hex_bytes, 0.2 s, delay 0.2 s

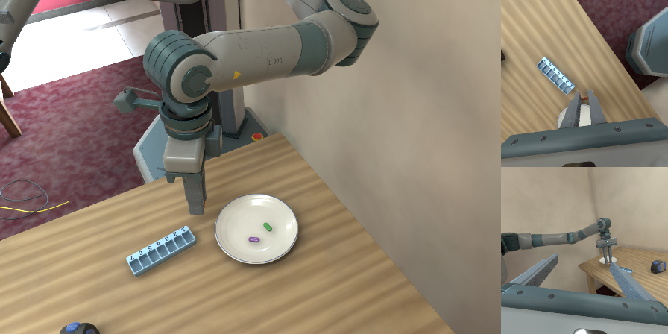R -446 335 591, 99 7 -11, -12 31 -94, 128. L -108 526 409, -5 100 -2, 4 2 100, 18. Camera 575, -3 74 68, 100 4 0

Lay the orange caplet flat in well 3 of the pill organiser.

8008008008008008000008987658018458B8673E26
